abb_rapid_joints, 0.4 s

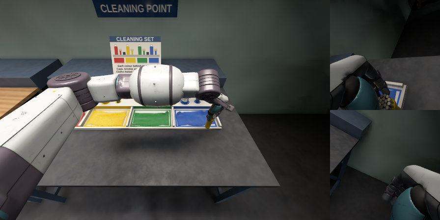R joints 135 119 -100 110 81 -64 4, 423 -747 259, 0 0 -100, 98 -20 0, 56, tips 22 20 153, 30 96 155, 6 96 154. L joints 103 15 -87 108 53 -67 50, 599 -244 186, 0 -1 -100, -66 75 -1, 29, tips 21 -32 153, 30 -81 155, 5 -82 155. Torso joints 473. Base. Head 0 46. Camera 200 0 636, 70 0 -72, 0 -100 0
T_ROB_R: MoveAbsJ [134.6,118.5,-100.4,110.2,81.3,-63.9,3.8], vmax, fine, tool0;
T_ROB_R: g_MoveTo 55.8;
T_ROB_R: Set_thumb [21.8,19.8,153.1];
T_ROB_R: Set_index [29.8,96.0,154.6];
T_ROB_R: Set_middle [5.7,95.9,154.0];
T_ROB_L: MoveAbsJ [102.8,15.0,-87.4,108.5,52.6,-67.0,49.6], vmax, fine, tool0;
T_ROB_L: g_MoveTo 28.8;
T_ROB_L: Set_thumb [21.4,-32.3,153.1];
T_ROB_L: Set_index [29.8,-81.2,154.8];
T_ROB_L: Set_middle [5.4,-81.7,154.6];
Set_torso [473.3];
Set_base [0.0,0.0,0.0];
Set_head [0.0,45.8];

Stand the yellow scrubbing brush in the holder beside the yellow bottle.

T_ROB_R: MoveAbsJ [134.6,118.5,-100.3,110.2,81.3,-64.0,3.8], vmax, fine, tool0;
T_ROB_R: g_MoveTo 55.5;
T_ROB_R: Set_thumb [21.8,20.1,153.1];
T_ROB_R: Set_index [30.0,95.5,154.6];
T_ROB_L: MoveAbsJ [103.0,24.6,-86.6,113.2,52.7,-67.7,51.1], vmax, fine, tool0;
T_ROB_L: g_MoveTo 14.0;
T_ROB_L: Set_thumb [22.4,-39.2,152.1];
T_ROB_L: Set_index [29.6,-76.2,153.8];
T_ROB_L: Set_middle [6.3,-79.6,153.5];
Set_base [0.0,0.1,0.0];
Set_head [0.1,45.8];
